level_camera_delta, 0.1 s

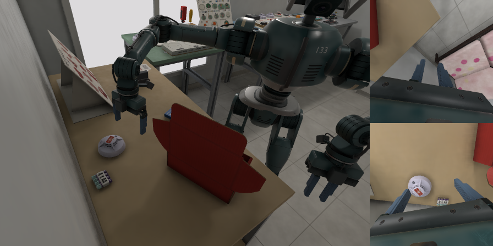R -159 496 548, -4 100 -7, 84 0 -54, 110. L 407 498 300, -9 97 -24, 94 1 -35, 31. Base. Camera 620, 5 66 75, 100 -8 0

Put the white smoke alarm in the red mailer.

R449522491500503500500 L500501500
